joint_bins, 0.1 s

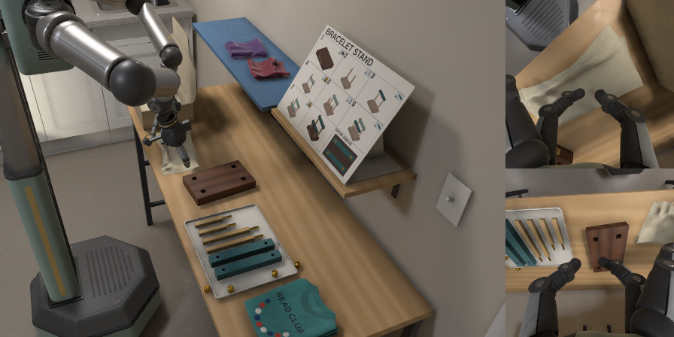R joints 87 71 -122 133 -54 -36 50, 374 -308 206, 26 0 -97, -2 100 -1, 26, tips 0 -23 145, 23 102 130, 0 21 146, -23 103 129. L joints 69 14 -110 90 -70 -23 36, 417 65 89, 1 10 -100, 66 74 8, 14, tips 0 17 145, 23 -103 129, 0 -15 147, -23 -103 129. Torso joints 937. Base. Camera 76 -1490 1113, 33 72 -61, 92 -39 3

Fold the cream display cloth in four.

128 128 128 128 128 128 128 53 128 128 128 128 128 128 128 128 128 128 128 128 126 127 132 124 128 129 137 29 128 128 128 128 128 128 128 128 128 128 128 128 128 128 128 128
